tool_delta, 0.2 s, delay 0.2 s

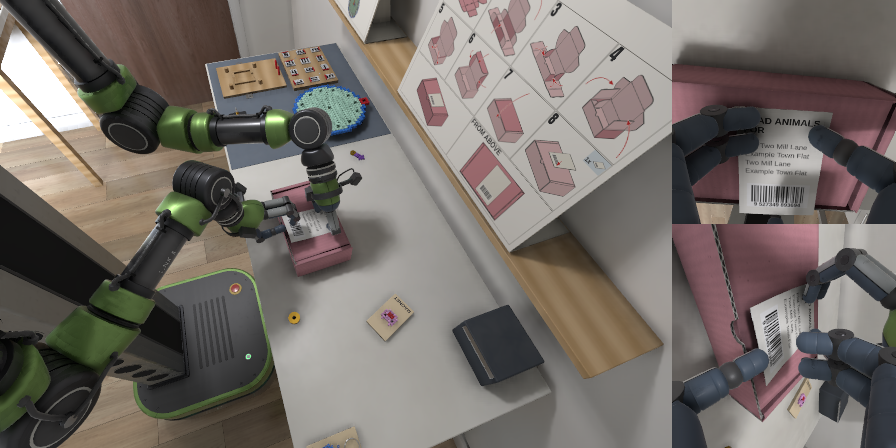R -84 628 387, 74 62 28, 58 -79 22, 21, tips 0 -20 129, 12 18 130, -12 18 130. L -3 654 419, 3 100 2, 35 1 -94, 37, tips 0 28 130, 12 -26 130, -12 -26 130. Base. Camera 723, 3 85 53, 100 -3 0

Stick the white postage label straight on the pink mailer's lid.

R499487479500500500499t500501500i500500500m500500500 L498499503502499500506t500505503i500500500m500500500
